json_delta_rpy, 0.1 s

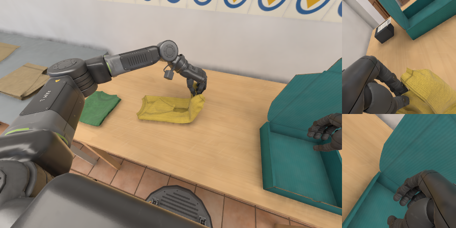R 377 -317 202, 0 0 -100, 100 0 0, 26, tips 15 26 124, 21 68 125, 4 67 126, -13 67 122, -28 70 109. L 529 55 139, 3 -15 -99, -19 97 -16, 0, tips 16 -36 125, 22 -51 126, 8 -50 127, -13 -48 122, -28 -49 110. Base. Head 18 51. Camera 86 23 566, 56 20 -80, 32 -95 -2

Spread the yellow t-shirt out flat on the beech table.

{"right": {"grip": 0.28}, "left": {"position": {"x": -1.4, "y": 5.5, "z": 2.8}, "rotation": {"roll": -0.2, "pitch": -0.1, "yaw": 0.0}}}
